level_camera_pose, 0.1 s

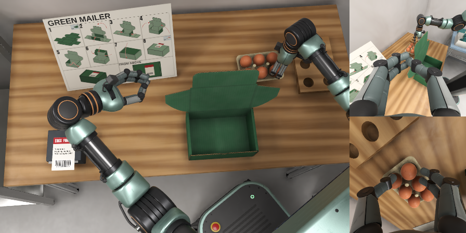R 380 1237 566, 0 100 0, -43 0 -90, 48, tips 0 -32 145, 12 34 147, -12 32 147. L -83 929 378, 76 41 51, 56 0 -83, 0, tips 0 4 145, 12 -5 146, -12 -4 146. Base. Camera 1322, 0 96 29, 100 0 0
R595809392500600500457500410048t500500500i500500500m500500500 L479732344576541551556500417000t500500500i500500500m500500500 B500500500

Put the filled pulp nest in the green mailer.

R593806392501600500448500415075t500483500i500515500m500517500 Lt500499500i500500499m500502499
